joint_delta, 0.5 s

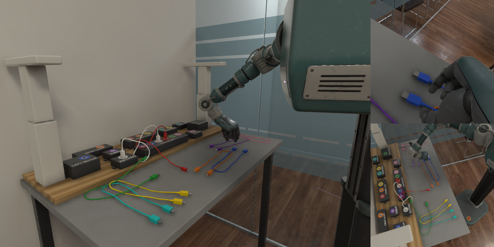R joints 72 79 -109 82 -91 92 23, 274 -553 63, -7 -27 -96, -97 24 0, 14, tips 15 26 124, 15 68 125, 6 43 74, -10 40 66, -22 39 59. Torso joints 753. Base. Camera 154 533 402, 31 -92 -23, -95 -31 -1

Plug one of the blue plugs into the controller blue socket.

R451423463486415499676500t500500500i501500500m500500500r500500500l501500499 B500500500
